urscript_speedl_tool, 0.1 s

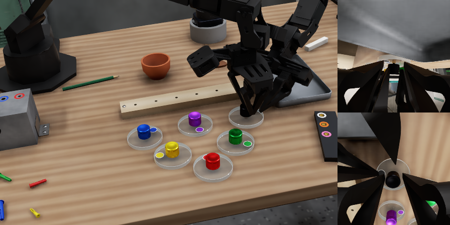R 114 506 723, 0 100 0, 24 0 -97, 32. L 132 515 744, -58 58 -57, 70 0 -72, 36. Camera 1258, -5 57 82, 100 9 0

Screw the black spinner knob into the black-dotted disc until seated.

speedl(in_tool([-0.003, -0.004, 0.001, 0.03, -0.02, -2.11]), a=5) # right
rq_move(106) # right
speedl(in_tool([0.000, 0.000, 0.000, 0.00, 0.00, 0.00]), a=5) # left
rq_move(114) # left
